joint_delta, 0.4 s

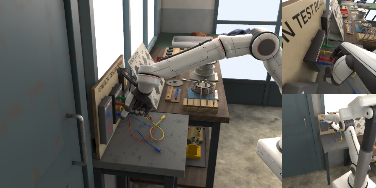R joints 9 33 79 -57 70 119, 761 -234 100, 51 -5 -86, -46 -86 -22, 15, tips 24 42 155, 24 94 156, 9 62 106, -14 57 94, -30 56 84. Torso joints 439. Base. Camera 867 905 724, -14 -90 -41, -99 16 -1

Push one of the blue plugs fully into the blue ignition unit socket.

R483447561488515523499t500500500i500497500m500500500r500501499l500500501 B500500500
